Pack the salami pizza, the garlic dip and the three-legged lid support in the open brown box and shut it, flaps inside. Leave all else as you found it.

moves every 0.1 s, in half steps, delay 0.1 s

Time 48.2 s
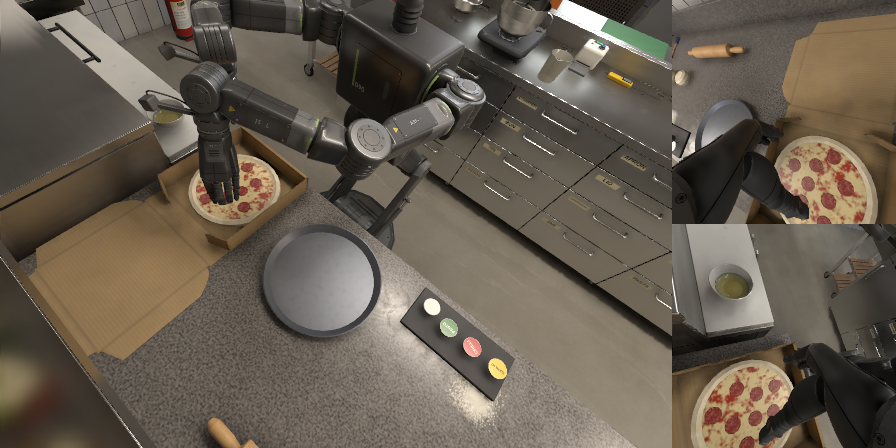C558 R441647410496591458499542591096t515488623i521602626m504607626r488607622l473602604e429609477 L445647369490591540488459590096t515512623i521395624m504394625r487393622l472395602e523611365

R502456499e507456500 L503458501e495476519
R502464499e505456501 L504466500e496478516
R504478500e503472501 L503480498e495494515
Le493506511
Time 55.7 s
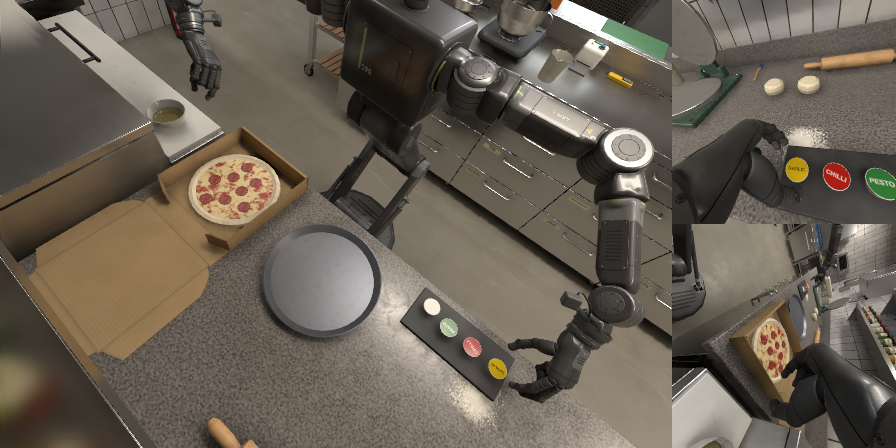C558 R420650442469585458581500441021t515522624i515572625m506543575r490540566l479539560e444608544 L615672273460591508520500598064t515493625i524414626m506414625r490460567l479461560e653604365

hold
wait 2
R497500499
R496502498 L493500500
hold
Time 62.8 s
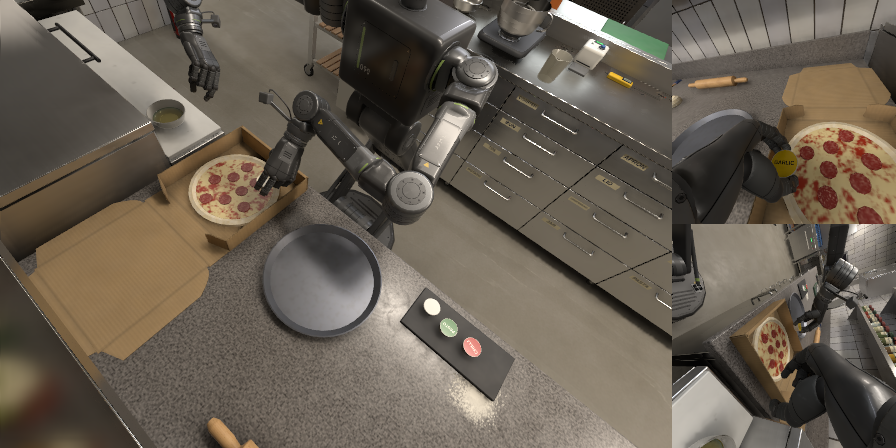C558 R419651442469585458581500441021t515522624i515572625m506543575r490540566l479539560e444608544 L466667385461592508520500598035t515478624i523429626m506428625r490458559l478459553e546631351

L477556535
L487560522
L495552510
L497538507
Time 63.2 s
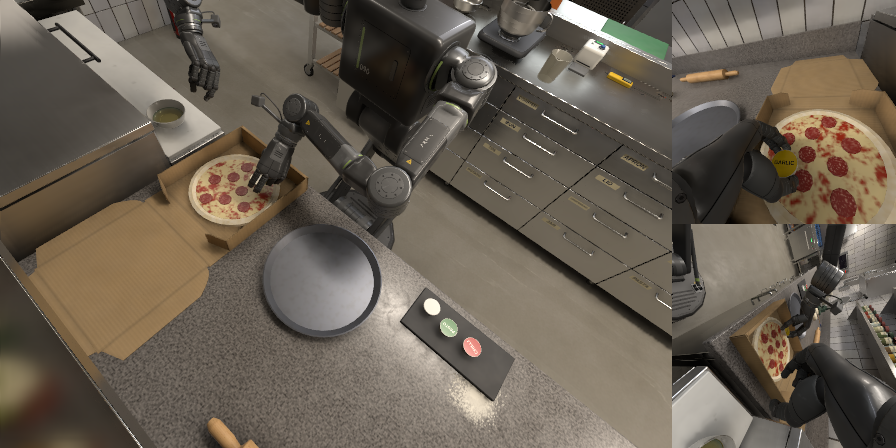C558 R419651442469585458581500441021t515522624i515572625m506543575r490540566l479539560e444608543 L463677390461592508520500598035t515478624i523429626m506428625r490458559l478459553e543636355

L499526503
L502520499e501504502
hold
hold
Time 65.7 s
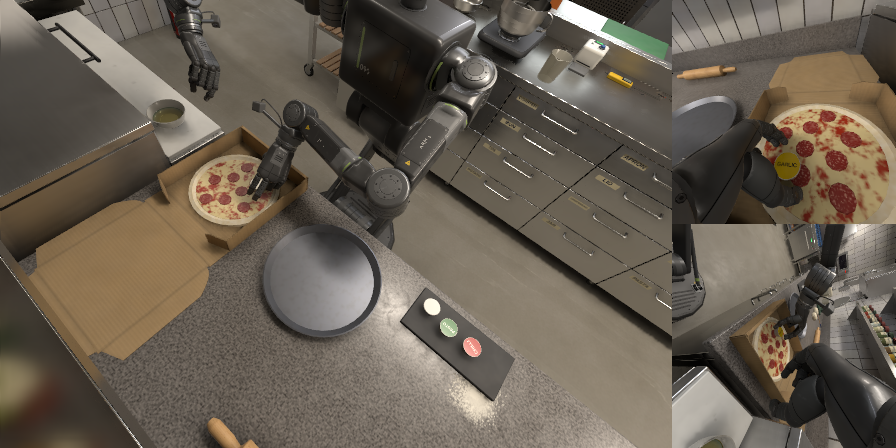C558 R419651442469585458581500441021t515522624i515572625m506543575r490540566l479539560e444608543 L463679390461592508520500598067t515493625i523414626m506410626r490460566l479461560e543637355

L523442477e515468475
L533434462500502500500e528460465
L543438439499504498500e549460454
L551460418499506494500e573468447
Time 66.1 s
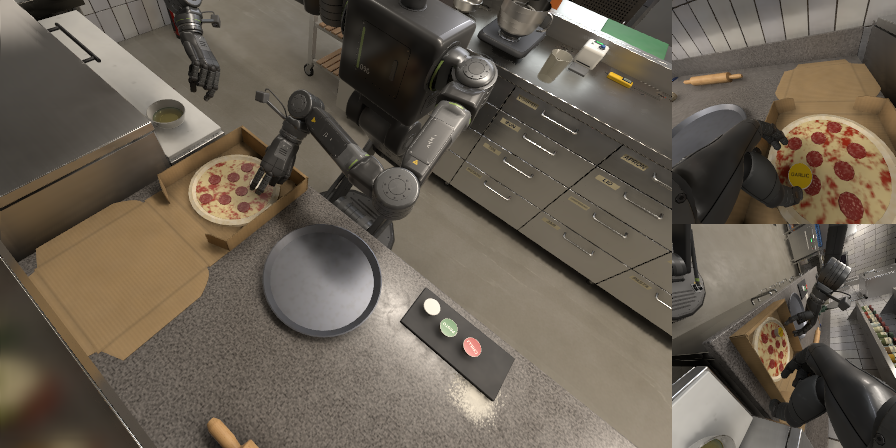C558 R419651442469585458581500441021t515522624i515572625m506543575r490540566l479539560e444608543 L467669386460591508520500598065t515493625i523413626m506414626r490460566l479461560e546632351

L557480405498508492500e590472448
L557488398498508492500e599474452
L557492398497508495500e603478461
L557494398496508493500e603474466
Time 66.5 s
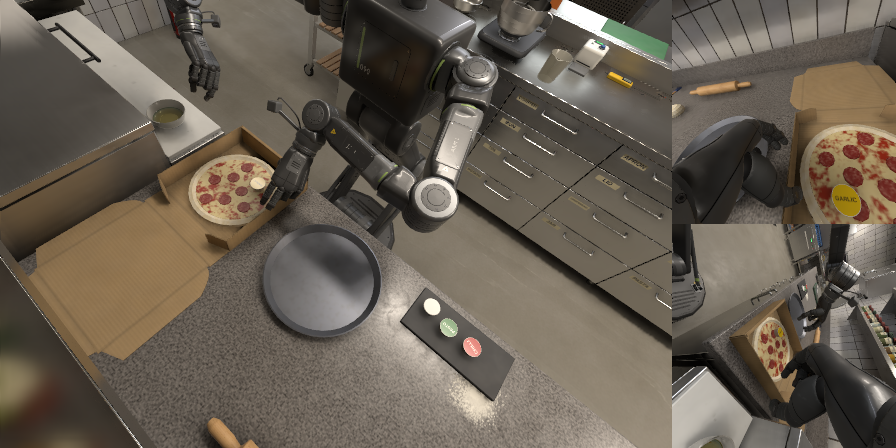C558 R419650442469585458581500441021t515522624i515572625m506543575r490540566l479539560e444608543 L477663369465593509525500597065t515493625i523413626m506414626r490460566l479461560e563626341

L559494401496508493500
L564492401498510492500
L570494407498510492500
L578494409498508492500
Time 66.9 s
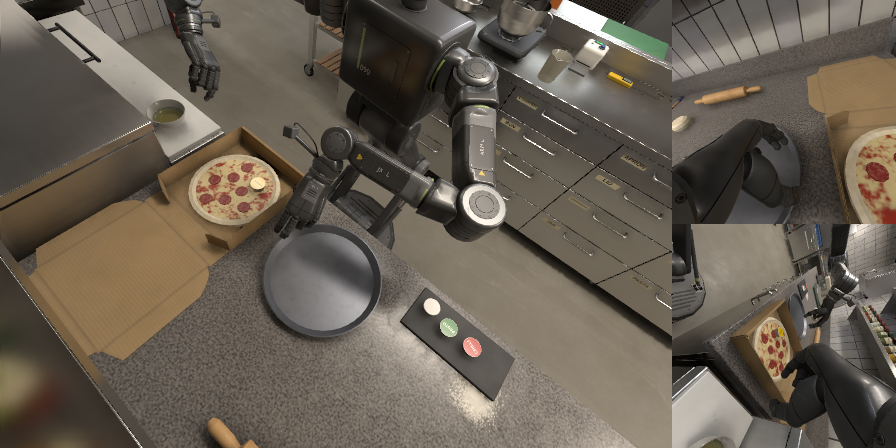C558 R419651442469585458581500441021t515522624i515572625m506543575r490540566l479539560e444608544 L490662347470595509531501595065t515493625i523413626m506414626r490460566l479461560e588621336

L585496416498508492500e607474503
L590496425496508493500e607472510
L597496432496510493500
L601498439498510492500
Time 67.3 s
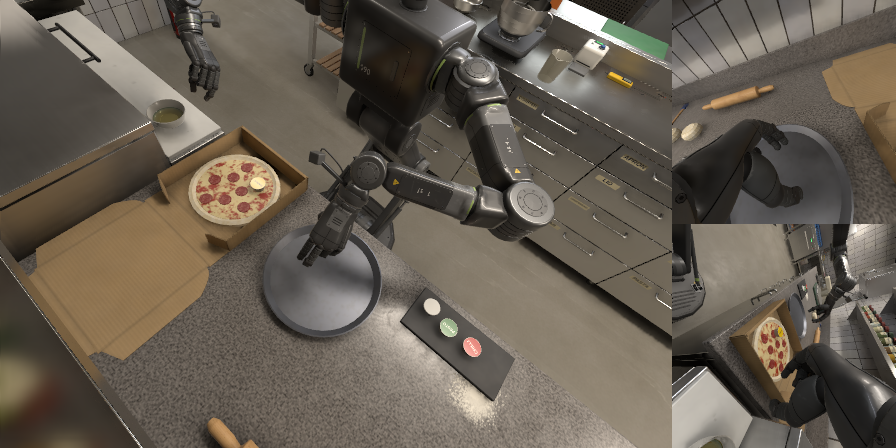C558 R419650442469585458581500441021t515522624i515572625m506543575r490540566l479539560e444608544 L506662332476597508537501593065t515493625i523413626m506414626r490460566l479461560e608616337

L605498446498508492500
L606498455498508492500
L610498462496508493500
L611498468498508492500
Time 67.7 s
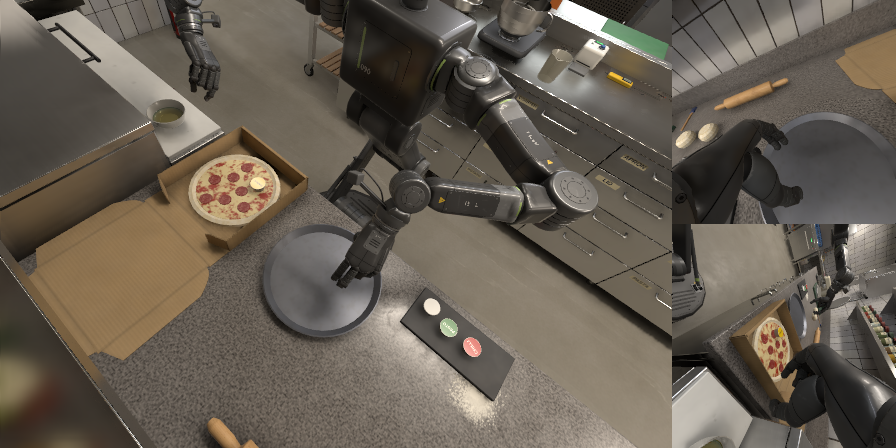C558 R420650442469585458581500441021t515522624i515572625m506543575r490540566l479539560e444608544 L527662321481598508543501590065t515493625i523413626m506414626r490460566l479461560e628612345

L615498473498508492500
L613500474498508492500
L613500474496508493500
L613500474498508492500
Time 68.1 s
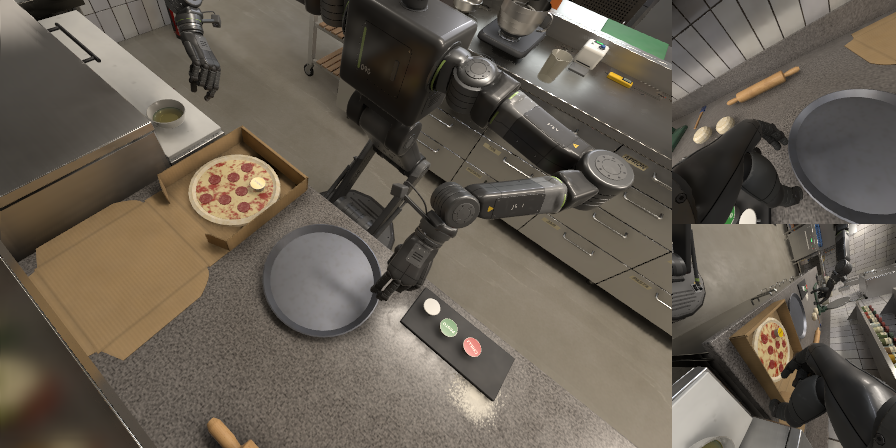C558 R420650442469585458581500441021t515522624i515572625m506543575r490540566l479539560e444608544 L546662317486599507547501588065t515493625i523413626m506414626r490460566l479461560e642608354

L612506472498508492500e561478566
L606514471499506494500
L590528471498504497500
L569540470
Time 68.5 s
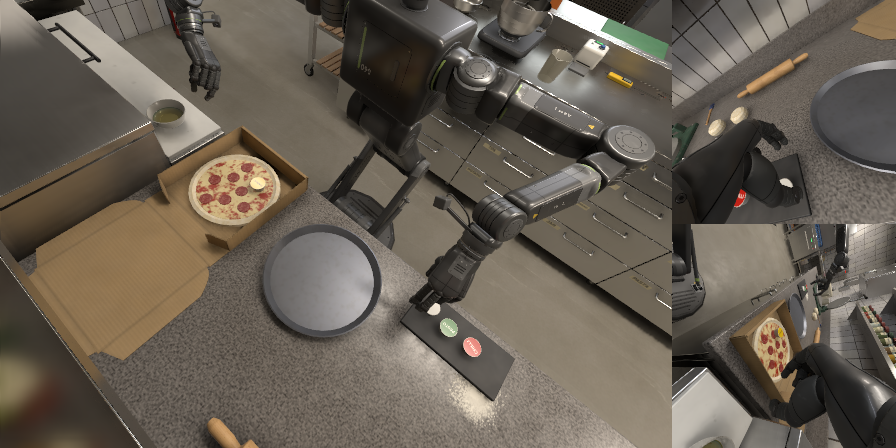C558 R420650442469585458581500441021t515522624i515572625m506543575r490540566l479539560e444608544 L571664311491599505552500586065t515493625i523413626m506414626r490460566l479461560e655602369

L542538477
L518520487
hold
hold
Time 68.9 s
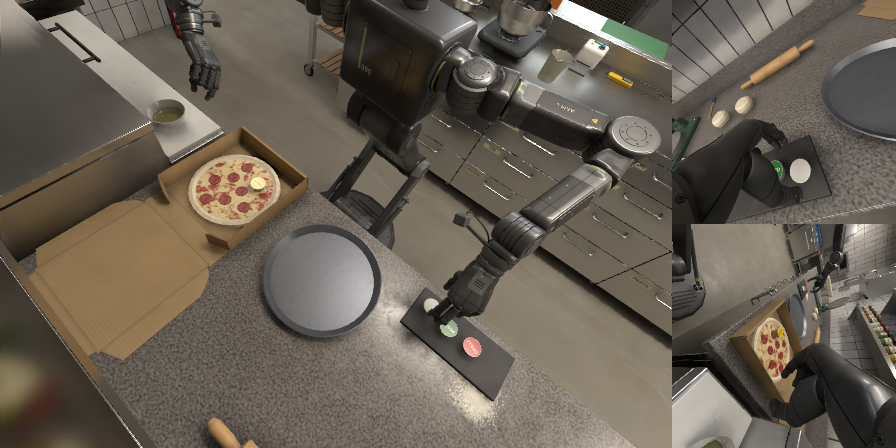C558 R420650442469585458581500441021t515522624i515572625m506543575r490540566l479539560e444608544 L578670307491599505552500585065t515493625i523413626m506414626r490460566l479461560e656601370

hold
L498522501t500496500i500504500m500503500
L498544501
L498552501t500501500i500499500m500501500
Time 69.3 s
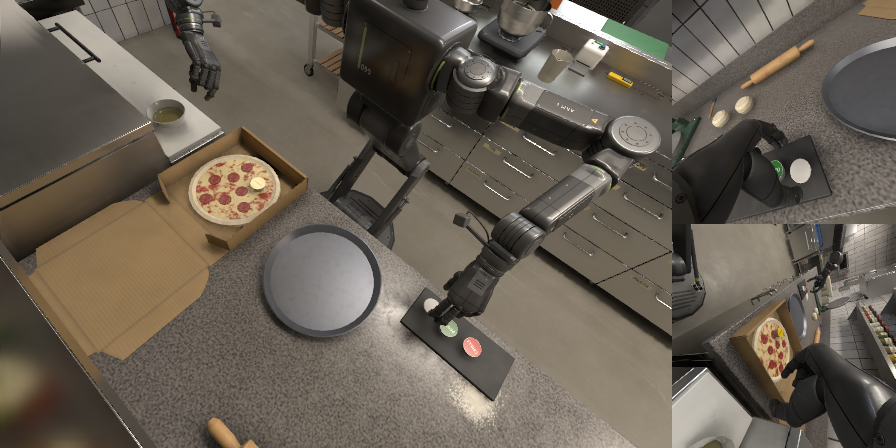C558 R420650442469585458581500441021t515522624i515572625m506543575r490540566l479539560e444608544 L578670307491599505552500585063t515492625i523414626m506414626r490460566l479461560e656601370

L497542499t500496500i500501500m500503500r500500499l500500499
L498534501t500499500m500501500r500500499l500500501
L498530501t501497500m500502500l500500499
L498518501t500500499m501500500r500500501l500500501
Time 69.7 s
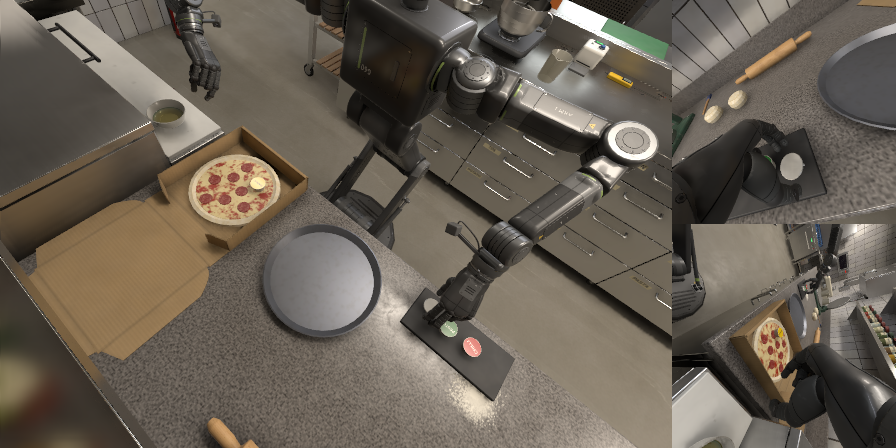C558 R420650442469585458581500441021t515522624i515572625m506543575r490540566l479539560e444608544 L578680307491600505552500585057t515489625i523417626m506417626r490460566l479461560e654602367

hold
Lt500501500
hold
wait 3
L501500497
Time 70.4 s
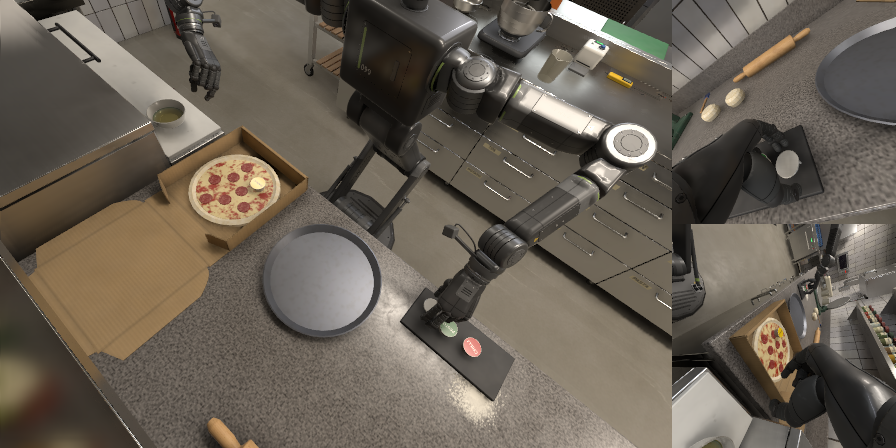C558 R420650442469585458581500441021t515522624i515572625m506543575r490540566l479539560e444608544 L578682307491600505552500585057t515489624i523417626m507418626r490460567l479461560e654602367

hold
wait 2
Lt500497500i500502500m499503500
Lt500492500i500508500m499509500
Lt500497500i500504500m500504500r500500499
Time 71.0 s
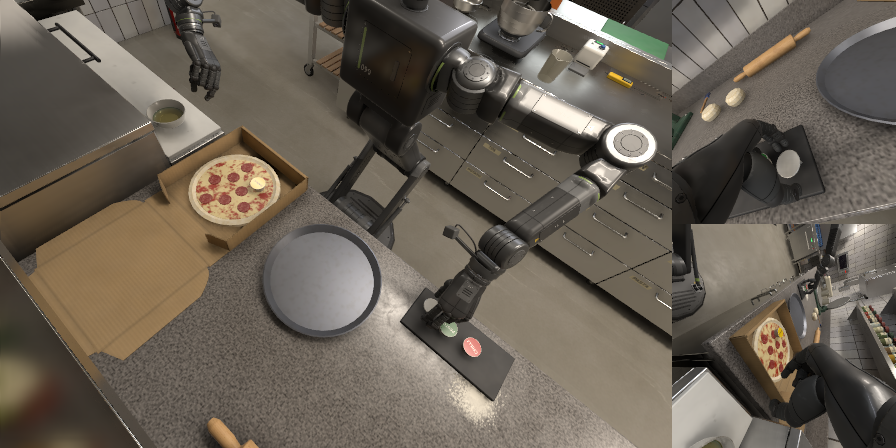C558 R420650442469585458581500441021t515522624i515572625m506543575r490540566l479539560e444608544 L578682307491600505552500585055t515488625i523418626m506419626r490460567l479461560e654602367

Lt500497500i500501500r500500498l500500498
Li500503500m500503500r500500499l500500499
Lt500496500i500506500m500506500
Lt500496500r500500501
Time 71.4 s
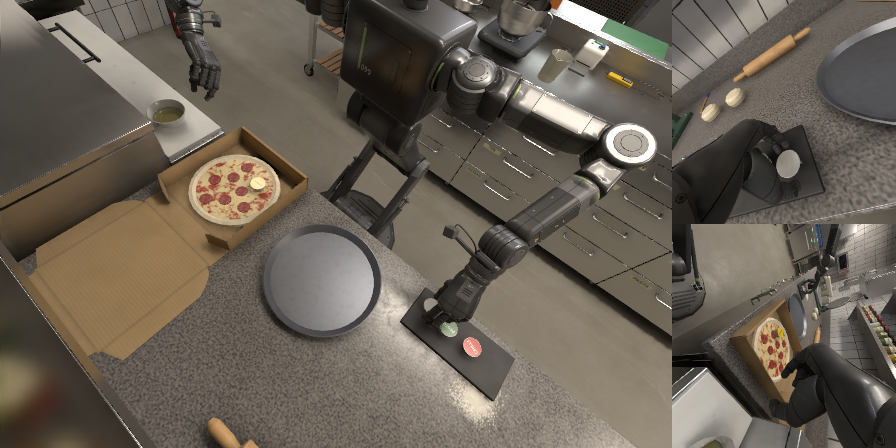C558 R420650442469585458581500441021t515522624i515572625m506543575r490540566l479539560e444608544 L578682307491600505552500585045t515484625i523423626m506424626r490460565l478461559e654602367

Lt500495500i500504500
Lt500499500
Lt500498499i500502499m500502499r500499499l501500499
Lt500497499i500503499m500503499r500499498
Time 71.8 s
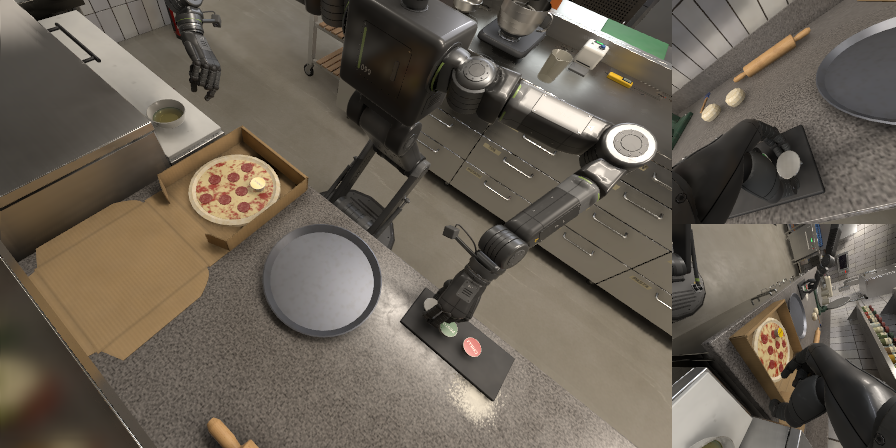C558 R420650442469585458581500441021t515522624i515572625m506543575r490540566l479539560e444608544 L578682307491600505552500585038t515481625i523428626m506428626r490460566l478461559e654602367

L499494498t500496499r500500497l500500498
L499488498r500500498
L498478501
L498470501
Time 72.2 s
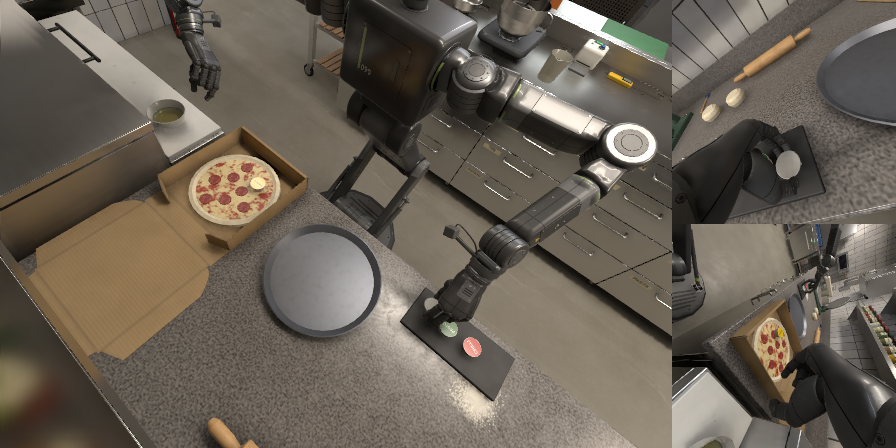C558 R420650442469585458581500441021t515522624i515572625m506543575r490540566l479539560e444608544 L578681307491599505552500585037t515481624i524428625m506430625r490460563l479461557e654602367

L497456499
L499452498
L498464501
L500484500
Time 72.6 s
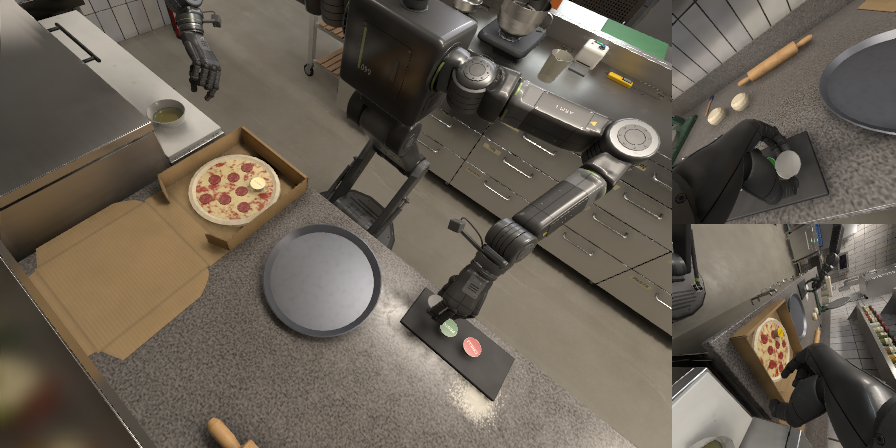C558 R420650442469585458581500441021t515522624i515572625m506543575r490540566l479539560e444608544 L578674307491600505552500585036t515481624i524428625m506430625r490460563l478461557e655601369

hold
hold
hold
hold
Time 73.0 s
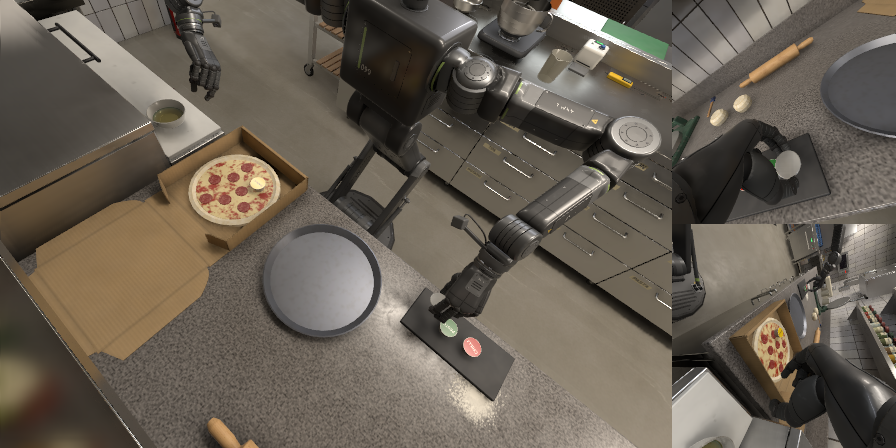C558 R420650442469585458581500441021t515522624i515572625m506543575r490540566l479539560e444608544 L578672307491600505552500585036t515481624i524428625m506430625r490460563l478461557e656601369

L470492504
L439484511t502497500r500500499
L407480516
L392484523
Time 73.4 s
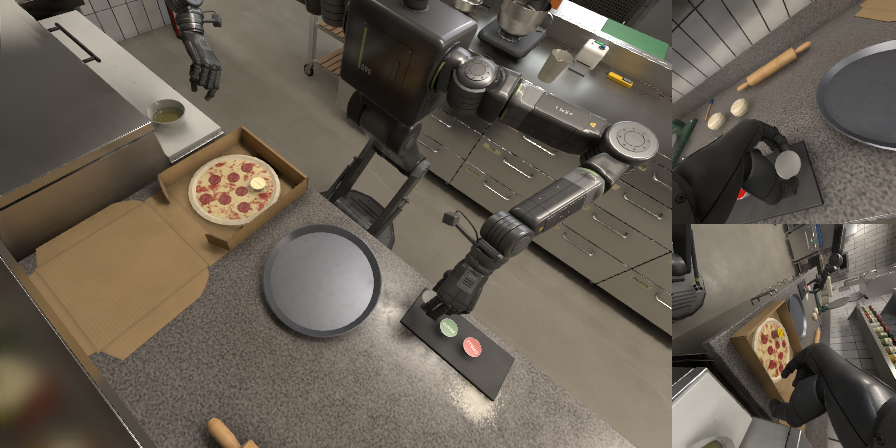C558 R420650442469585458581500441021t515522624i515572625m506543575r490540566l479539560e444608544 L569670309491599505552500585037t516481624i524428625m506430625r490460563l478461557e652603365

L384488528
L380492533
L380494533
L379496536e410528433
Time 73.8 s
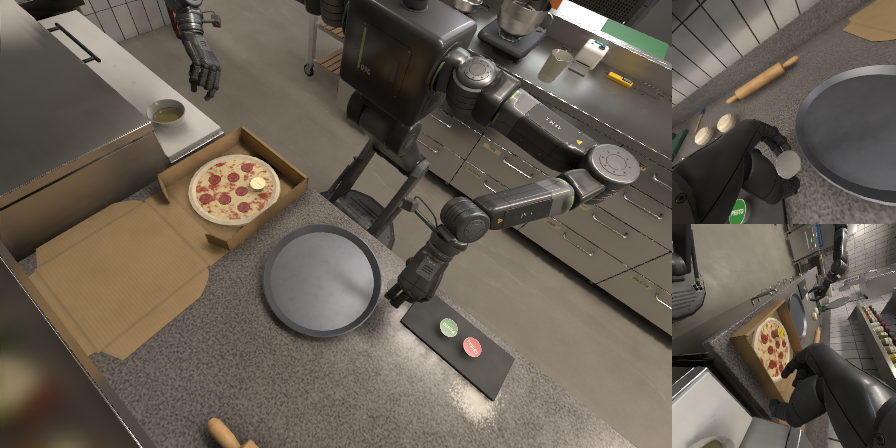C558 R420650442469585458581500441021t515522624i515572625m506543575r490540566l479539560e444608544 L549668314492600505552500585037t516481624i524428625m506431625r490460562l478461557e644607355

L379496536t499497500
L382494536
L386494539
L385494546
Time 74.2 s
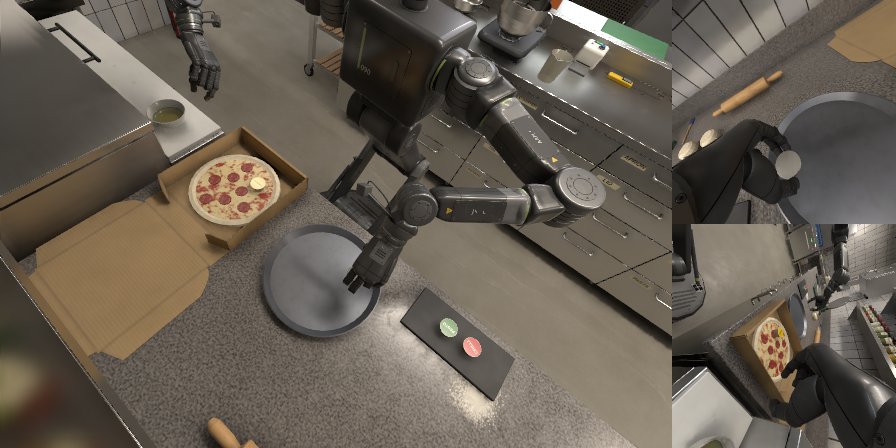C558 R420650442469585458581500441021t515522624i515572625m506543575r490540566l479539560e444608544 L523668322492600505552500585037t515481624i524428625m506431625r490460562l478461557e620614341

L388494551
L391496556
L394496561e383512484
L399496568e381508492
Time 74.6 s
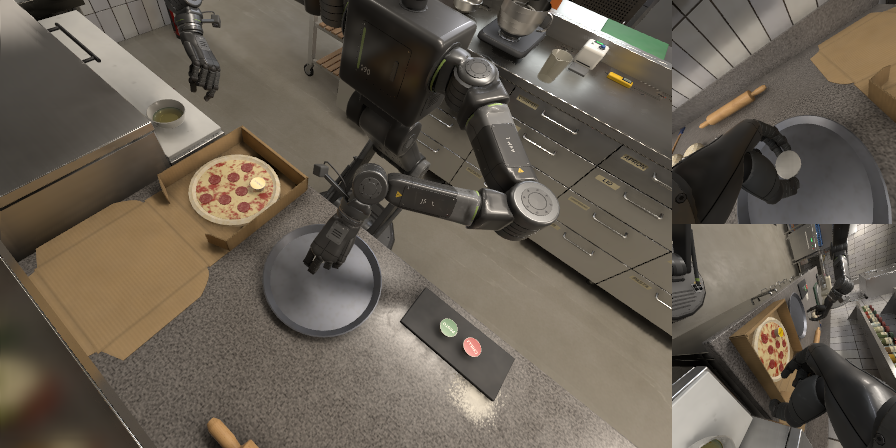C558 R420650442469585458581500441021t515522624i515572625m506543575r490540566l479539560e444608544 L504667331492600505552500585037t515481625i524428625m506431625r490460562l478461557e603618336

L403494572e383508500
L407496577e386512508
L410494583e384510516
L414496587e386506524
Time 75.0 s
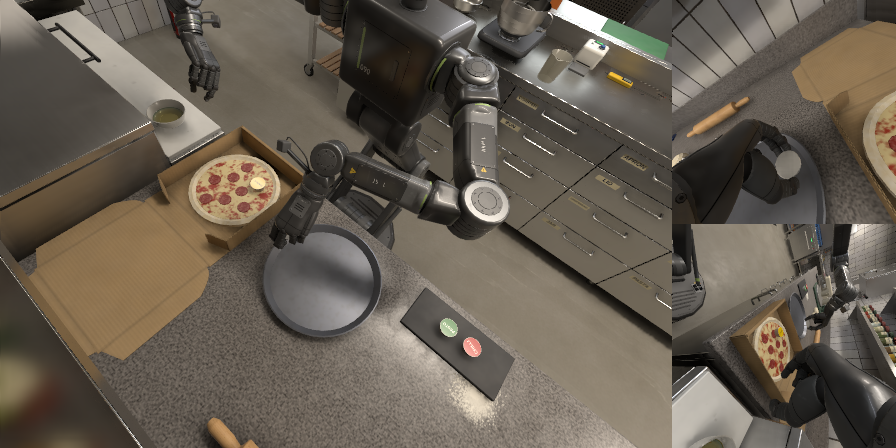C558 R419651442469585458581500441021t515522624i515572625m506543575r490540566l479539560e444608544 L483666348492600505552500585037t515481625i524428625m506431625r490460562l478461557e574620337

L418496589e389504532
L420496592
L423496593
L424496595
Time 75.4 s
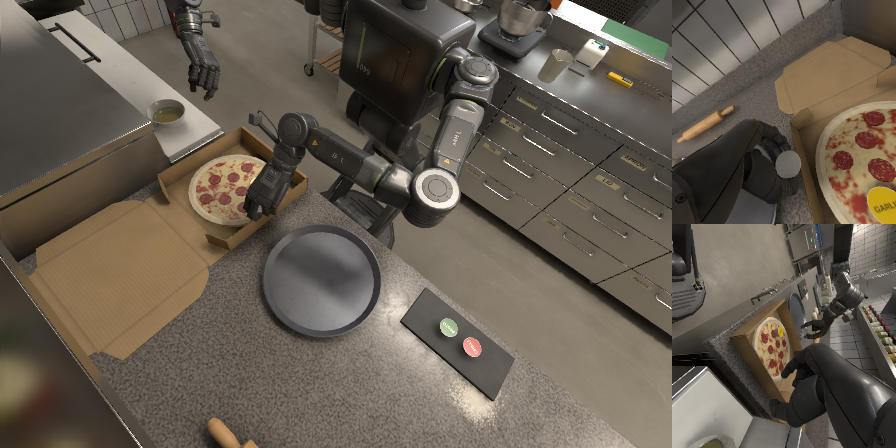C558 R419651442469585458581500441021t515522624i515572625m506543575r490540566l479539560e444608544 L468666363492600505552500585037t515481625i524428625m506431625r490460562l478461557e558620342

L424496595e400500563
L426500591e408494565
L435512579
L449528563t501496500
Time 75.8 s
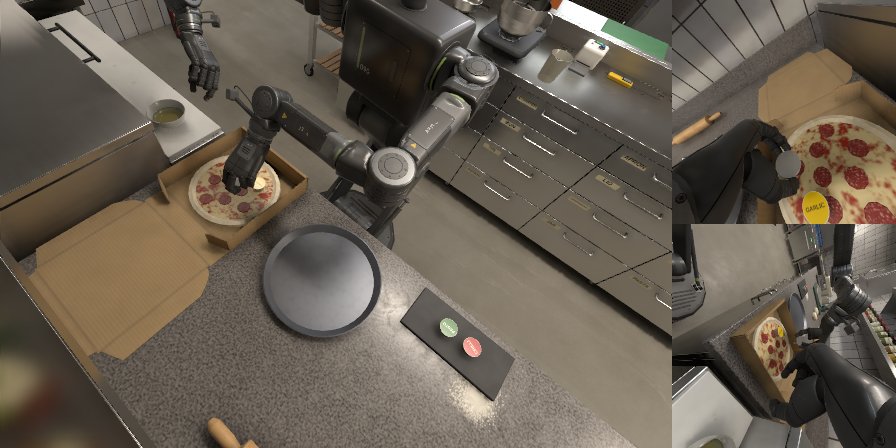C558 R419651442469585458581500441021t515522624i515572625m506543575r490540566l479539560e444608543 L453666381492600505552500585037t515481625i524428625m506431625r490460562l478461557e538621353

L468546543
L482556527
L493550511
L497536507
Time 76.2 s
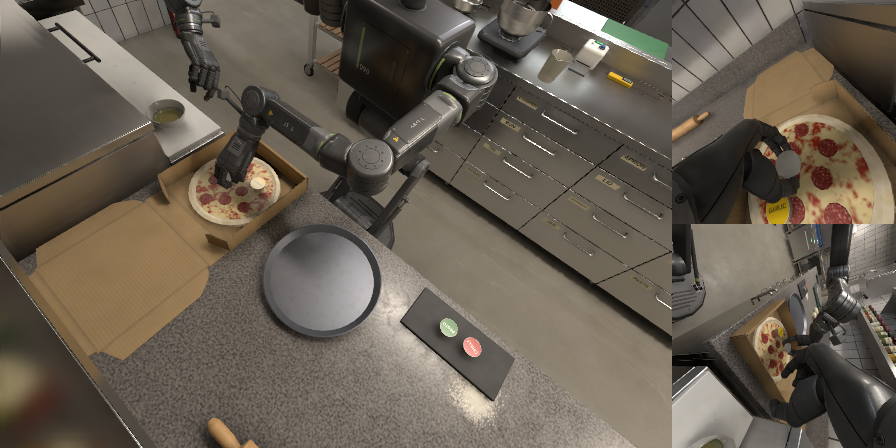C558 R419651442469585458581500441021t515522624i515572625m506543575r490540566l479539560e444608543 L447675389492600505552500585036t515481625i524428625m506430625r490460562l478461557e530625362

L499524503
L502520503
hold
hold
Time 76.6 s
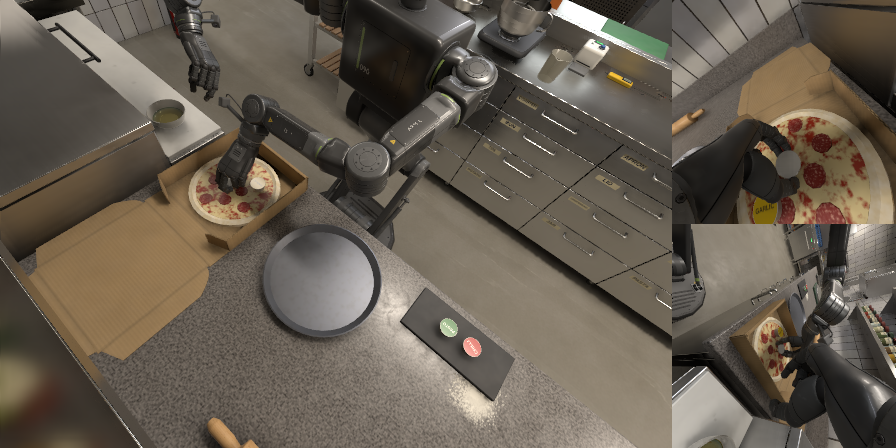C558 R419651442469585458581500441021t515522624i515572625m506543575r490540566l479539560e444608543 L446681390492600505552500585036t515481625i524428625m506430625r490460562l478461557e530629364

L503498498
hold
hold
hold
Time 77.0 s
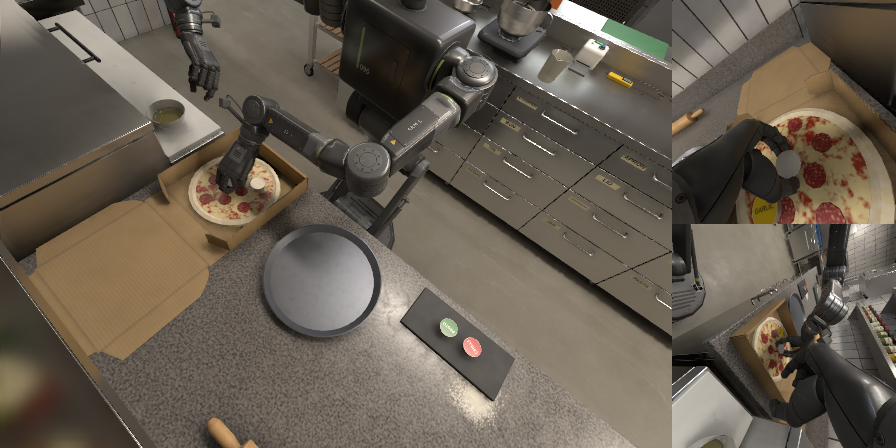C558 R419651442469585458581500441021t515522624i515572625m506543575r490540566l479539560e444608543 L446681389492600505552500585036t515481625i524428625m506430625r490460562l478461557e530629364

hold
L505496501
hold
hold
hold
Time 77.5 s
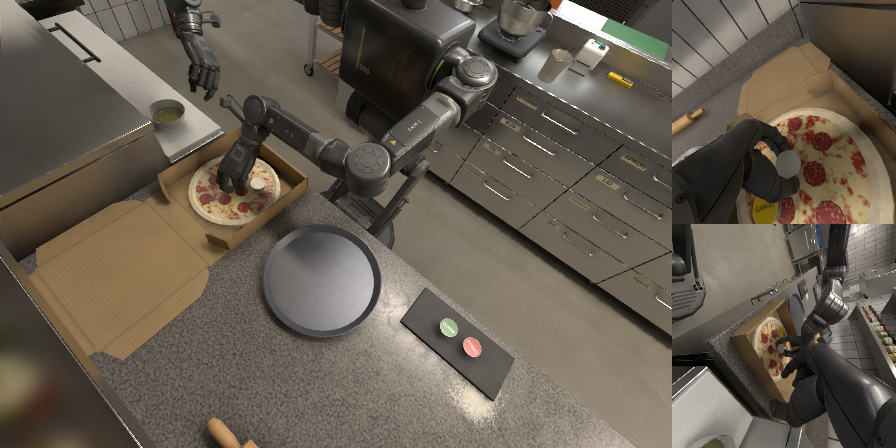C558 R419651442469585458581500441021t515522624i515572625m506543575r490540566l479539560e444608543 L447681390492600505552500585036t515481625i524428625m506430625r490460562l478461557e530629364

Lt500498499
Lt500499500i500501500
Lt500501500i500499500m500499500
Lt500501500i500498500m500498500
L503498501t500502500i500498500m500497500
